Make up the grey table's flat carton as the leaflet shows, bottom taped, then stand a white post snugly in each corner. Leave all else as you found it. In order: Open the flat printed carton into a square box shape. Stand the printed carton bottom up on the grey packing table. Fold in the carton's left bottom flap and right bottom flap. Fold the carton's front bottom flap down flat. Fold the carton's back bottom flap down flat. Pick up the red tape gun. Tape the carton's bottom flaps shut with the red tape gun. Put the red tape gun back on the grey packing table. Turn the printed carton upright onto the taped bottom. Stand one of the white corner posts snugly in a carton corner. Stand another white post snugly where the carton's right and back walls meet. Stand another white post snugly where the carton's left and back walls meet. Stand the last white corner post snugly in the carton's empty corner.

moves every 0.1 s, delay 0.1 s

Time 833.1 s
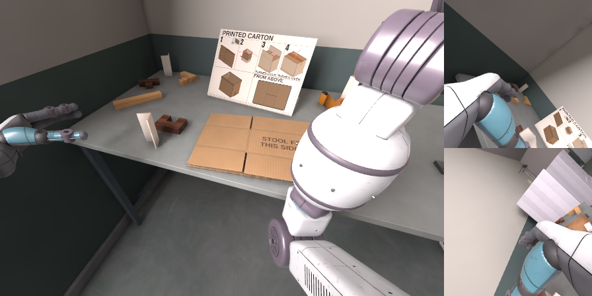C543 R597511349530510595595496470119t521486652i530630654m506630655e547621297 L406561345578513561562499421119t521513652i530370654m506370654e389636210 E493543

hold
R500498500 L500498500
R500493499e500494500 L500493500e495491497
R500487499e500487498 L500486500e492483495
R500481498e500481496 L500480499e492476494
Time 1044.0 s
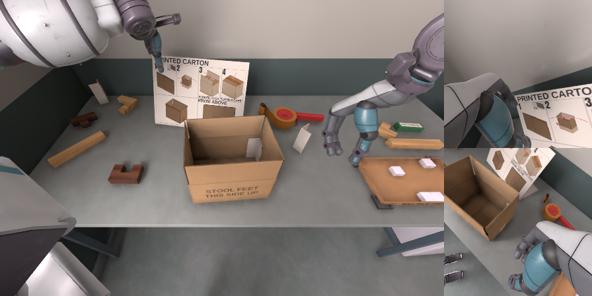C550 R573582321500587450477548584035t521530653i530586655m506586655e648520234 L439571424496597523537523410046t521487653i521397655m508446592e354536323 E531550

R507501528505518498500
R507500528505519498500
R507500528505519498500e495495510
R507500528505519497500e494492511
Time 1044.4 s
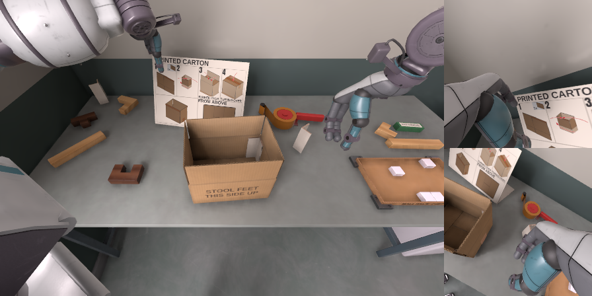C550 R575582333489590457501543590036t521530653i530586655m506586655e647520238 L439571424496597523537523410046t521487653i521397655m508446592e354536323 E531550

R507500528505518497500
R507500528504518496500
R507502528504518496500
R506506529504518496500
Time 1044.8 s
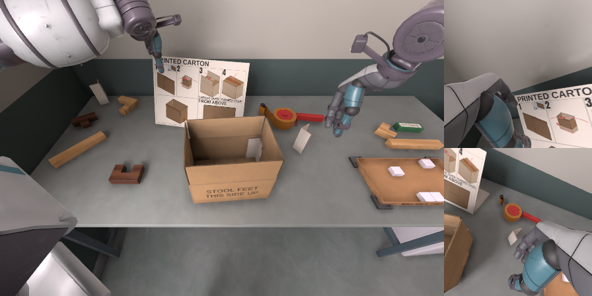C550 R579583346483593466527537589036t521530653i530586655m506586655e644518243 L439572425496597523537523410046t521487653i521397655m508446592e354536324 E531550

R506513528504518496500e490499519
R506520528503519496500e488501522
R506525528503519496500e487506524
R506532529503518495500e486510525
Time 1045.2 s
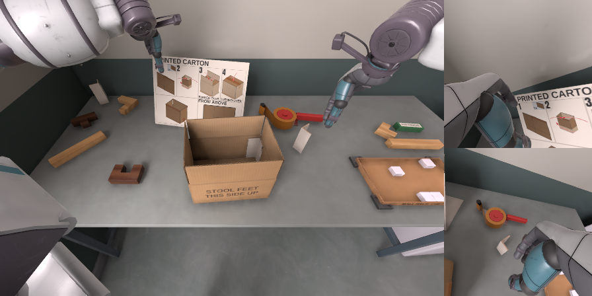C550 R581588358480595475551532580036t521530653i530586655m506586655e640518251 L439572424496597523537523410046t521487653i521397655m508446592e354536324 E531550

R506538528503518495500e483514529
R506541529502518495500e481517530
R505539527502517495500e481518528
R503526517502511496500
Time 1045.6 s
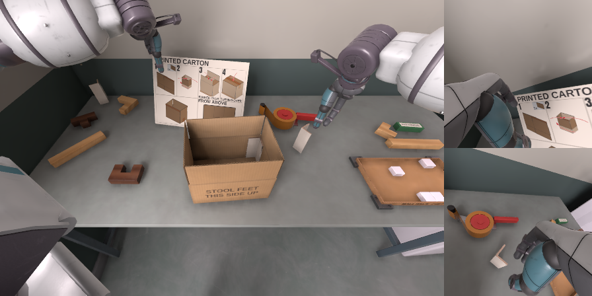C550 R583602370480597483572526564036t521530653i530586655m506586655e633523262 L439572424496597523537523410046t521487653i521397655m508446592e354536323 E531550

hold
R501501499501501499500
hold
R500502500
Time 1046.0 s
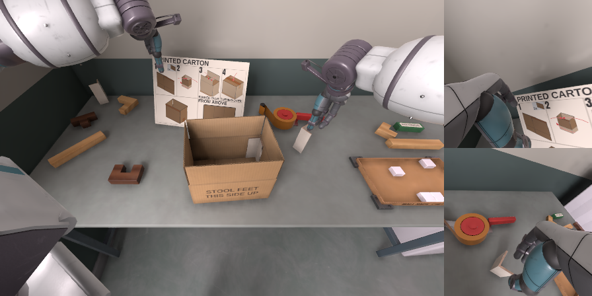C550 R584609374482597487579523557036t521530653i530586655m506586655e630526267 L439572424496597523537523410046t521487653i521397655m508446592e354536323 E531550

R498509501
R497518500
R498524499
R500525500e498511503
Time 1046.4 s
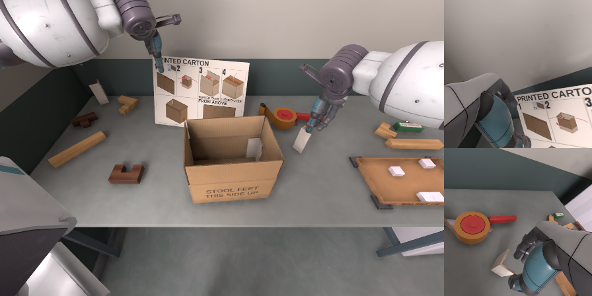C550 R584612374482597487579522557036t521530653i530586655m506586655e630528267 L439572424496597523537523410046t521487653i521397655m508446592e354536323 E531550

R501524501e497510504
R500519503
R501515505
R502511506
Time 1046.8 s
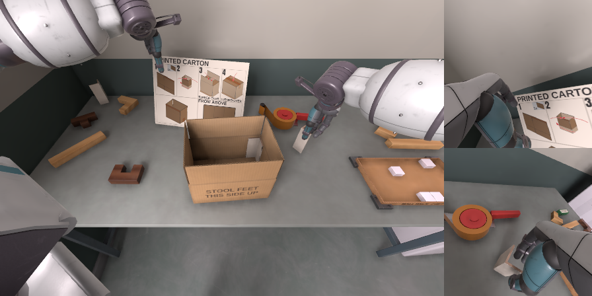C550 R584622375482597487579522557036t521530653i530586655m506586655e628533269 L439572425496597523537523410046t521487653i521397655m508446592e354536323 E531550

R502506505
hold
R500500500
hold
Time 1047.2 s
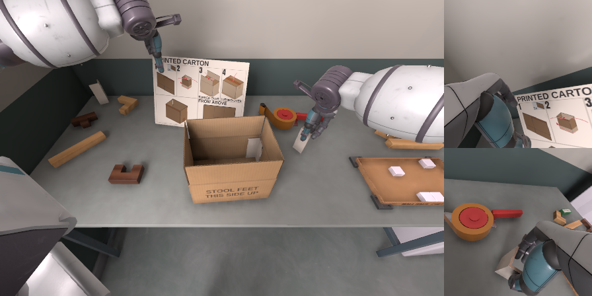C550 R584625377482597487579523557036t521530653i530586655m506586655e627535270 L439572424496597523537523410046t521487653i521397655m508446592e354536323 E531550

Rt501504500i500496501m499496501
Ri501492498m499492497
Ri502492498m500492497
Ri501492498m500492497
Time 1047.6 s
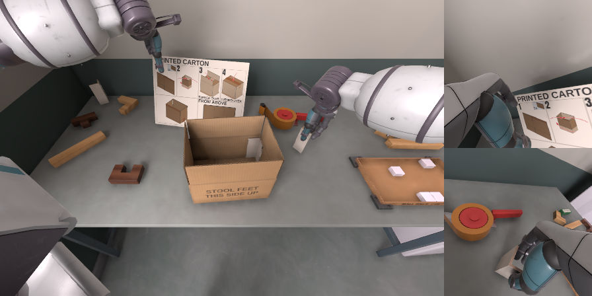C550 R584625377482597487579522557029t522533653i530582655m505582655e628535270 L439572425496597523537523410046t521487653i521397655m508446592e354536323 E531550

Ri500492498m501493497
Ri499492498m501493497
Ri499492498m501493497
Ri499493497m500493496
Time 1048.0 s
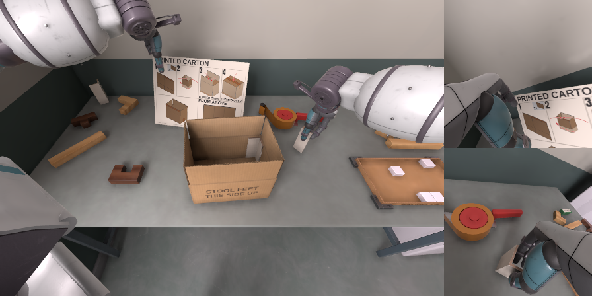C550 R584625377482597487579522557018t522534654i531571652m506572650e628535270 L439572425496597523537523410046t521487653i521397655m508446592e354536323 E531550

Ri500493497m500493496
Ri500493497m500493496
Ri500493497m500493496
Ri499493497m500494496
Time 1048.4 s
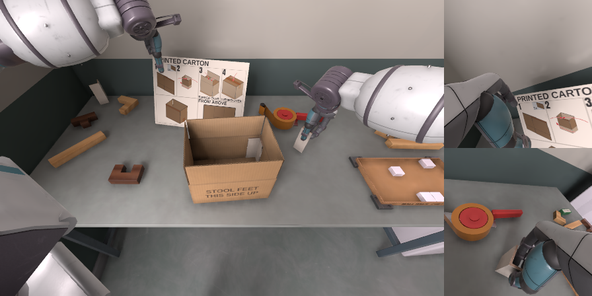C550 R584625377482597487579522557008t522534653i530562649m506563645e628535270 L439572425496597523537523410046t521487653i521397655m508446592e354536323 E531550

Ri499493496m501494495
Ri499494496m501494495
Rt500498500i500494496m500494495
Rt499497501i500493496m500494495
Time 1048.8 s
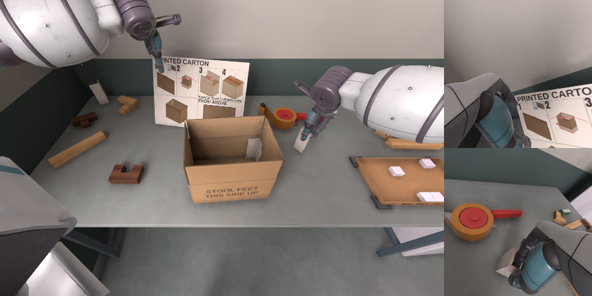C550 R584625377482597487579522557002t522533654i529554644m507555640e628535270 L439572425496597523537523410046t521487653i521397655m508446592e354536323 E531550

R500499500t499499501m501494495
R500497500t500501501m500495495
R500489500t500504500
R500479500t501506499m500499498
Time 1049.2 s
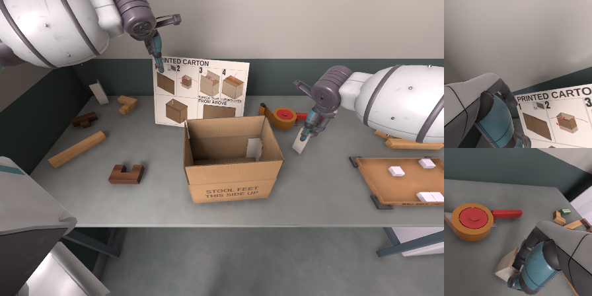C550 R584625377482597487579522557001t521528655i529549642m507549634e628535270 L439572425496597523537523410046t521487653i521397655m508446592e354536323 E531550

R500463500e503479496
R500451499e503472495
R499444500e502470495
R499444500e500470496
